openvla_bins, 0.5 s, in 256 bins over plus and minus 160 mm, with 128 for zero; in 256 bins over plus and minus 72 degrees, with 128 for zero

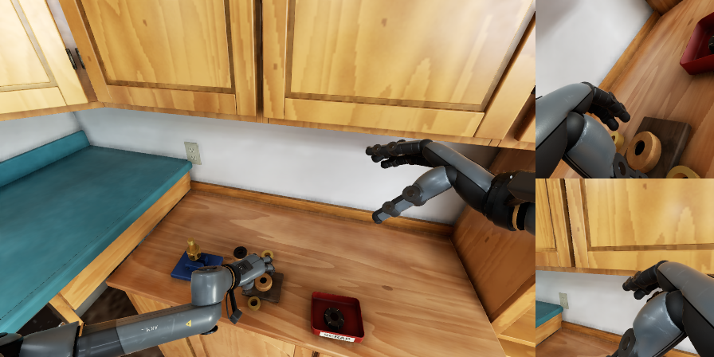R 177 5 369, -65 30 70, 20 -82 54, 96, tips 17 -13 122, 29 106 123, 6 107 125, -18 107 121. L -27 311 715, 13 62 77, -73 59 -35, 66, tips 17 -6 124, 27 -88 125, 6 -88 125, -13 -41 67. Base. Camera 723, 0 -83 -55

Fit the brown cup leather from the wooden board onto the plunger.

128 128 128 128 128 128 255 128 128 128 128 128 128 128 128 128 128 128 128 135 130 148 103 122 136 176 128 128 128 128 128 128 128 128 128 128 128 128 128 128 128
